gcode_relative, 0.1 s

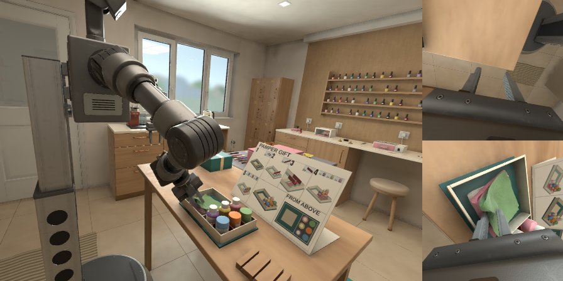R 350 -359 41, 56 -9 -82, 81 -13 57, 20. L 379 221 162, 0 0 -100, -100 2 0, 49. Base. Camera -50 -936 466, 59 78 -22, 80 -59 8

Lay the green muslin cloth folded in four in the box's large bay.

G4 P0
